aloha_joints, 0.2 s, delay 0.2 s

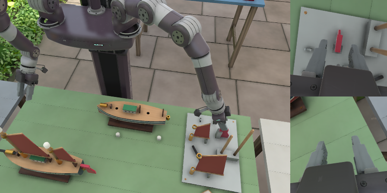R joints 16 25 67 106 0 -56 0, 360 -271 166, 59 -17 -79, -27 -96 0, 47. L joints 57 71 13 66 113 -16 -85, 320 693 125, -1 46 -89, 100 -1 -2, 41. Torso joints 891. Base. Camera 921 431 1028, -60 -11 -79, -18 98 0
[0.993, 1.233, 0.235, 1.148, 1.972, -0.287, -1.478, 0.44, 0.272, 0.433, 1.171, 1.854, 0.000, -0.983, 0.007, 0.50, 0.891, 0.000, 0.000, 0.000]

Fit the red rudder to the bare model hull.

[1.007, 1.356, 0.166, 1.068, 2.024, -0.288, -1.545, 0.44, 0.272, 0.433, 1.171, 1.854, -0.001, -0.983, 0.007, 0.50, 0.890, 0.000, 0.000, 0.000]
